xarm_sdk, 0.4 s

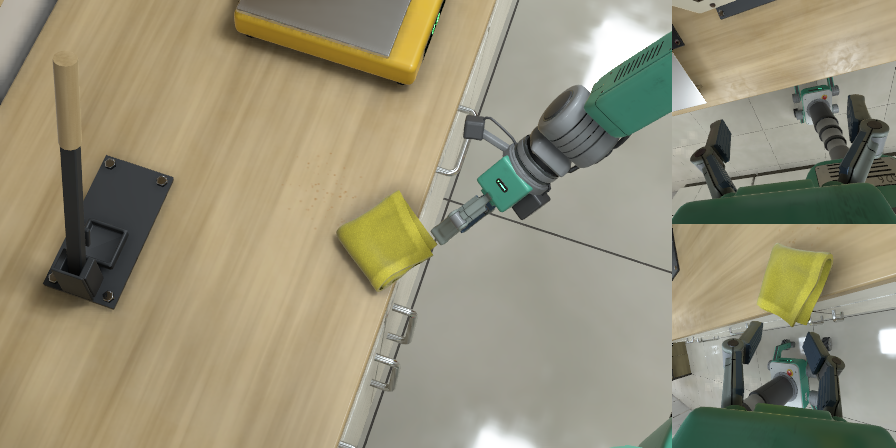R 371 -403 74, 46 47 -75, -30 -71 -64, 49. L 496 187 349, 0 0 -100, 0 -100 0, 116. Base. Camera 321 190 1377, 13 -38 -92, -93 -37 2
right.set_servo_cartesian([370.7, -403.2, 74.4, -139.6, -11.0, -31.8])
right.set_gripper_position(360)
left.set_servo_cartesian([495.7, 187.2, 348.7, -179.9, 0.1, 0.0])
left.set_gripper_position(850)
base.move(0.0, 0.0, 0.0)

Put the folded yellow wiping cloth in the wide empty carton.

right.set_servo_cartesian([357.6, -409.2, 59.7, -122.9, -10.2, -43.7])
right.set_gripper_position(419)
left.set_servo_cartesian([495.6, 188.1, 348.5, -179.9, 0.1, 0.0])
base.move(0.0, 0.1, 0.0)
